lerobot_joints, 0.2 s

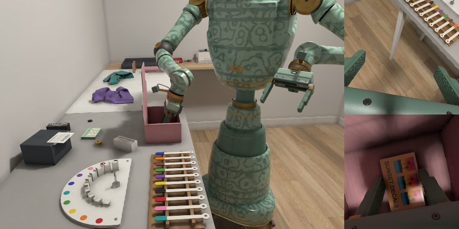R joints 51 20 -75 76 63 -106 -36, 501 -168 24, 23 -31 -92, -80 -60 0, 55. L joints 7 57 -27 130 36 -66 -116, 452 268 185, 75 -15 -64, -18 -98 2, 110. Torso joints 391. Base. Camera 1296 428 468, -76 -53 -37, -56 83 -2
{"right_j1.pos": 51.1, "right_j2.pos": 19.6, "right_j3.pos": -74.6, "right_j4.pos": 76.5, "right_j5.pos": 62.7, "right_j6.pos": -105.6, "right_j7.pos": -36.2, "right_grip.pos": 50, "left_j1.pos": 7.5, "left_j2.pos": 57.1, "left_j3.pos": -27.2, "left_j4.pos": 130.4, "left_j5.pos": 35.6, "left_j6.pos": -65.9, "left_j7.pos": -115.7, "left_grip.pos": 100, "t1.pos": 390.7, "forward.pos": 0.0, "left.pos": 0.0, "turn_left.pos": 0.0}

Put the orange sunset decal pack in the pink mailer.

{"right_j1.pos": 50.9, "right_j2.pos": 20.0, "right_j3.pos": -74.5, "right_j4.pos": 76.9, "right_j5.pos": 62.6, "right_j6.pos": -105.1, "right_j7.pos": -36.4, "right_grip.pos": 61, "left_j1.pos": 7.5, "left_j2.pos": 57.1, "left_j3.pos": -27.2, "left_j4.pos": 130.4, "left_j5.pos": 35.6, "left_j6.pos": -66.0, "left_j7.pos": -115.7, "left_grip.pos": 100, "t1.pos": 390.6, "forward.pos": 0.2, "left.pos": -0.2, "turn_left.pos": 0.0}
